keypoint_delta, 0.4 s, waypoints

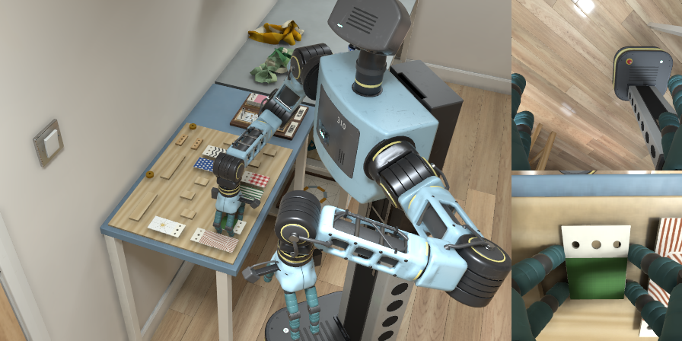R -55 1266 1167, 0 100 0, -36 0 -93, 48, tips 18 -32 131, 19 32 131, -19 32 131, -19 -32 131. L 78 892 632, 0 100 0, -35 0 94, 112, tips 19 66 131, 19 -66 131, -19 -66 131, -19 66 131. Base. Camera 1288, 1 67 74, 100 -2 0

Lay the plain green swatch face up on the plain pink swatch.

R500501500493500483506500516t500514497i500479495m500478495r500522495 L500500500500500500500500500 B500500500
